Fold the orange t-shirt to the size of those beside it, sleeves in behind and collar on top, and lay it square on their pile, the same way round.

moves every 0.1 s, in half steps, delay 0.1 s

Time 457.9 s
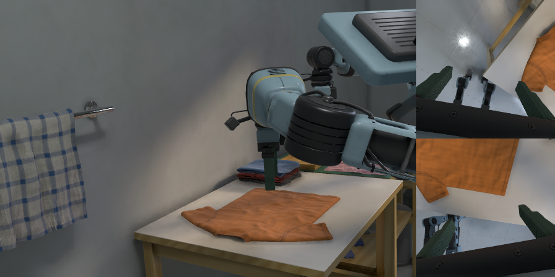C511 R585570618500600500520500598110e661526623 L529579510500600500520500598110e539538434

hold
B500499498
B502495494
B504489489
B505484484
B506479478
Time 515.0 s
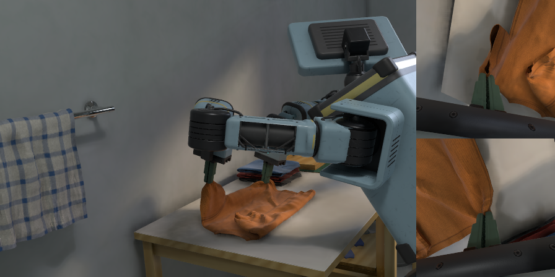C511 R542625666476597508432478570002e622562700 L492603609479596517583527451003e495548522

R515496493508474510500e526492508 L546488468506508509500
R513498492506476509500 L545494470506508509500
R508498496504486505500 L528498480
R503500499502494501500 Le501490491
hold
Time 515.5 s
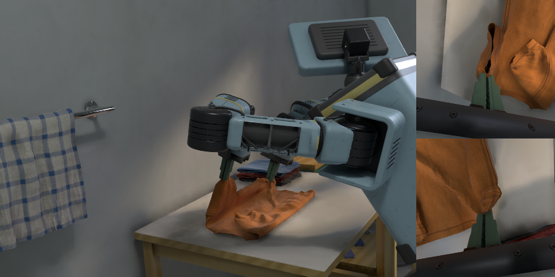C511 R546624664466594507422468553002e628561702 L503600602472593524577536447002e495547514

hold
hold
hold
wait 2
L499500502 B499499501
R497500501500502500500 L495500504500502500500 B498498503
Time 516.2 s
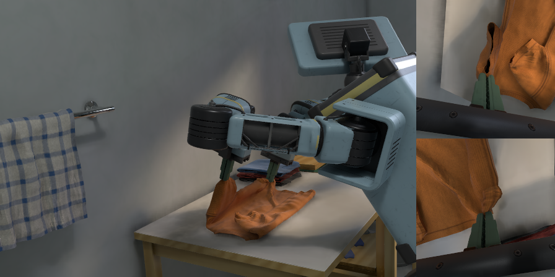C511 R546624664467594507421468553002e629561702 L503600602473593524577536447002e495545514

R496500502 L492500504 B497496504
R495500504500502500500 L491500506502502501500 B495494505
R494500505500502500500 L489500509502502501500 B494493507
R494498505500504500500 L486498510500504500500 B494492508
R492498504500504500500 L483500510500504500500 B493491509
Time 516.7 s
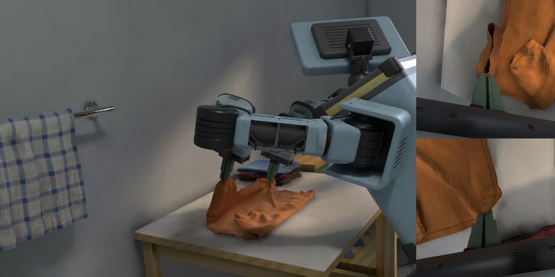C511 R546624664467594507421468553002e628561703 L503600602473593524577536447002e500546513

R489500505500504500500 L482502512500504500500 B492491510
R491500506500504500500 L481500514500504500500 B491490512
R489500505502504501500 L479498512500506500500 B491489512
R488500507502504501500 L478500514 B490487513
R489500509500506500500 L477500516502504501500 B490487513
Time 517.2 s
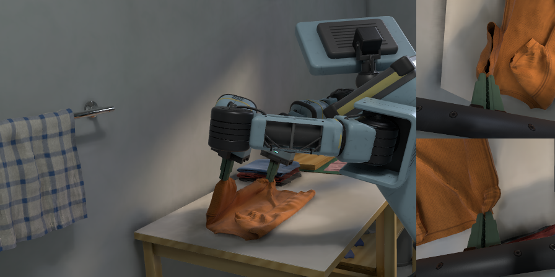C511 R546624664467594507421468552002e627562704 L503600602473593524577536447002e507547511

R489500509500506500500 L477500516502506501500 B490487513
R488500507500506500500 L478500514500506500500 B490488513
R488500507 L477500516500506500500 B490488513
R490500508500504500500 L477500516 B490487513
R490500508500506500500 L478500514500504500500 B490487513
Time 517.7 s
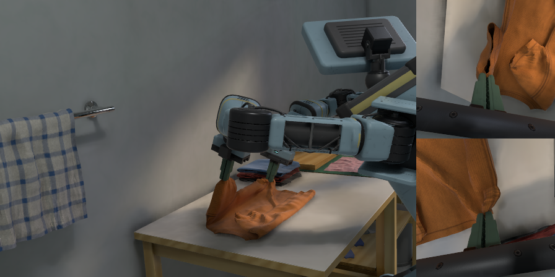C511 R546624664467594507421468552002e626562705 L503600602473593524577536447002e518548511

R490500508500506500500 L479498512499506502500 B491488512
R489500505500504500500 L479500512 B491490511
R489500505500504500500 L480502511500504500500 B492491511
R492500504 L483500510500504500500e500498507 B493491510
R492500504500502500500 L484498509e500496507 B494492508
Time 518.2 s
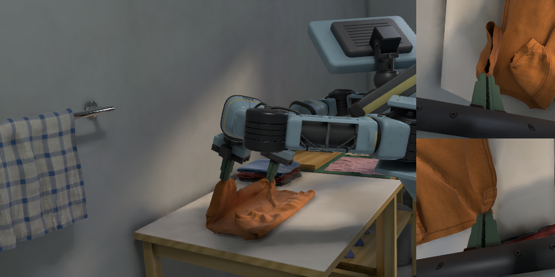C511 R546624664467594507421468552002e625562707 L503600601473593524577536447002e528549511

R494500505500502500500 L489500509500502500500e500498507 B494493507
R496500502500502500500 L491500506e499502504 B495495506
R497500501500502500500 L493500503500502500500e499500504 B497496504
L493500503 B498497502
R496502502
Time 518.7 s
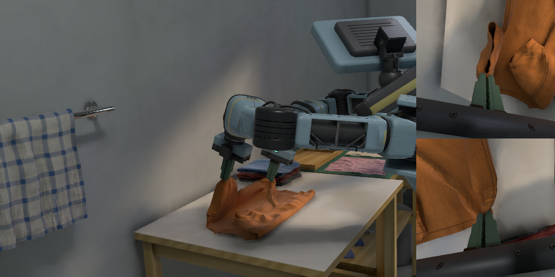C511 R546624664467594507421468552002e625562707 L504600602473593524577536448002e532548512

hold
hold
hold
hold
hold
R505496496502490504500 L517500485504504505500
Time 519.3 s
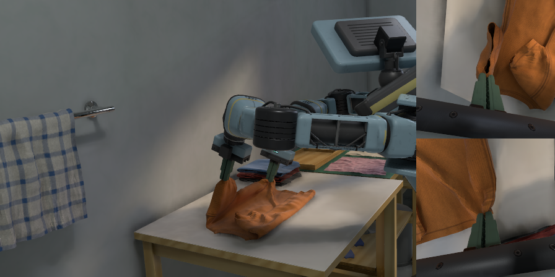C511 R546624665467594507421468552002e625562707 L504600602473593524577536448002e532549512

R510494492506480509500 L536502472507508507500
R514496490507474512500 L545508466508510510500
R513502492507474512500 L546518468506508509500
R513508495506474509500 L544526472506508509500
R512510493506476509500 L540530474506508509500
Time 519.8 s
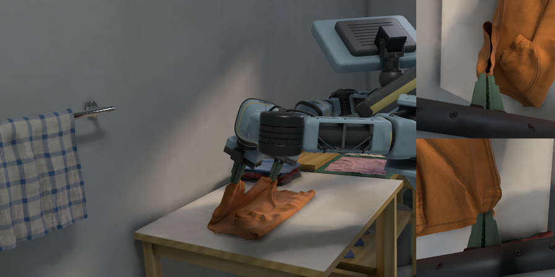C511 R548623663459591504416460537002e630562709 L512602595468590530571544445002e534551501

R509508494506476509500 L537534474507508507500
R509510494506476509500 L533538477507506507500e510516468
R509510497506476509500 L529538479506506509500
R509512497506478509500 L527536482506508509500
R507510497505480506500 L526536484504508508500
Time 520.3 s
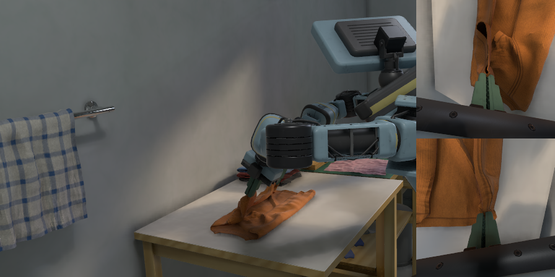C511 R551626661451587499414452515002e636565712 L521611589462585538563553444002e537556491

R505510496505480506500e514500505 L522536486505506506500
R506510499504480508500e514496505 L518536488505506506500
R506510499504482508500e515500506 L514534490505506506500
R504510498505482506500 L513532492504504508500
R504508498504484505500 L509528494504504508500
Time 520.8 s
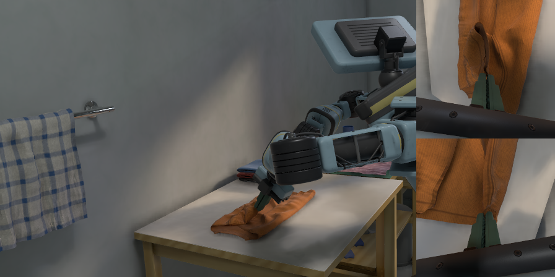C511 R553629661445584493417445495002e640565714 L527621585459579545555561443002e539564485

R503508499504486505500 L507528493504504505500
R502504501504488505500 L506522495502504504500
R500502500 L504512498
R500502500
hold
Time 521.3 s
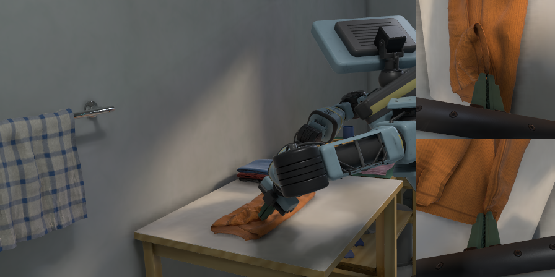C511 R553630661443582490419443485002e642566714 L529627584457577548551564443002e540567483

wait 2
R503500499 L503500499
R506500502 L507502497
R508502503 L511502498
R511502502 L512502496
R512502503 L514502497
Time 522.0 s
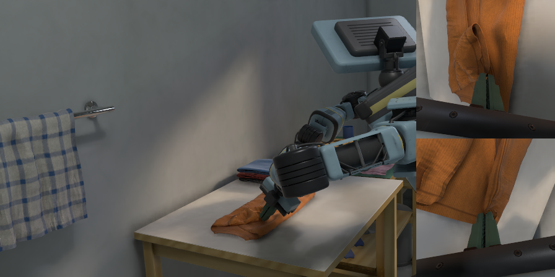C511 R554631661444582490419443485002e643566714 L530627584457577548551564443002e540567483

R512502503 L514502497
R511504502 L512502496
R511504502 L512504496
R508502503 L512504496
R508502503 L509502497
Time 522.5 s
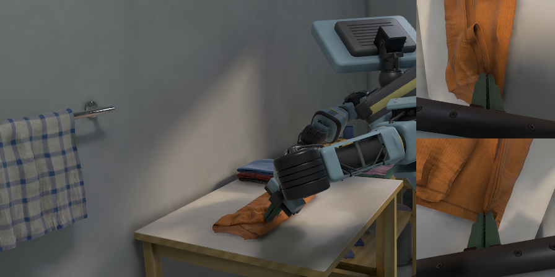C511 R557631661443582490419443485002e646567715 L533628583457577548551564443002e540568483

hold
hold
hold
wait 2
R496496499498502499500 L493490503498498499500
R492494497496506495500 L484480506495498497500
